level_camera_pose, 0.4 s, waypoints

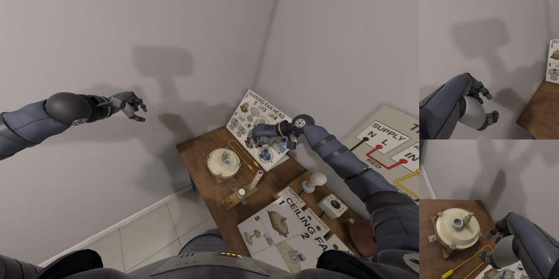R 211 531 418, -16 98 7, -90 -18 40, 14, tips 15 27 125, 15 68 125, 6 43 74, -10 40 66, -21 40 60. L -250 340 412, 26 92 30, 0 31 -95, 14, tips 15 -26 124, 15 -68 126, 6 -43 74, -10 -40 66, -21 -39 60. Base. Head 0 50. Camera 735, 0 77 64, 100 0 0
R553633355484598507410482540014t500500500i500500500m500500500r500500500l500500500 L437585353526592530500531405014t500500500i500500500m500500500r500500500l500500500 B500500500 E500500

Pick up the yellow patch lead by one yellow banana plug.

R555650354493600501400493499014i500499500m500501500l499500499
